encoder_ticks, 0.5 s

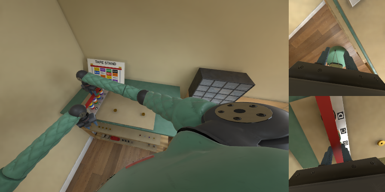R joints 50 5 -50 71 39 -102 85, 873 76 945, 0 0 -100, -64 -77 0, 28. L joints 34 42 -58 120 50 -99 63, 582 155 913, 0 0 -100, 0 -100 0, 46. Torso joints 863. Base. Camera 133 -34 1618, 56 -32 -76, -50 -87 1
2615,2107,1476,2860,2496,889,3018,28,2430,2527,1390,3416,2618,924,2765,46,863,0,0,2048

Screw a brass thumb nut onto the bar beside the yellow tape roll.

2616,2106,1476,2859,2496,888,3017,38,2430,2528,1390,3416,2618,924,2764,46,863,0,0,2048
